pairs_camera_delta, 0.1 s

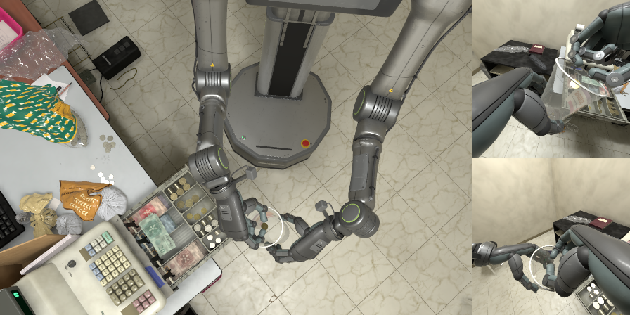R 75 182 937, 66 27 70, -15 96 -23, 7, tips 21 37 128, 22 70 130, 8 53 79, -12 50 70, -26 48 64. L 117 212 1024, -55 -15 82, 43 -90 13, 68, tips 18 -14 148, 25 -101 149, 5 -99 149, -15 -94 145, -32 -106 130. Camera 1278, 0 -23 -97

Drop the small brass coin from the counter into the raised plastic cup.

R: position x=+0 y=+0 z=+0 grip=+4 thumb thumb_x=+0 thumb_y=-3 thumb_z=+0 index index_x=-1 index_y=+5 index_z=+0 middle middle_x=+0 middle_y=-1 middle_z=+3 ring ring_x=+0 ring_y=+0 ring_z=+2 little little_x=+0 little_y=+0 little_z=+2 | L: position x=+0 y=+0 z=+0 grip=-15 thumb thumb_x=+0 thumb_y=-8 thumb_z=+0 index index_x=+0 index_y=+4 index_z=+0 middle middle_x=+0 middle_y=+3 middle_z=-1 ring ring_x=+0 ring_y=+0 ring_z=+0 little little_x=+0 little_y=-1 little_z=+0
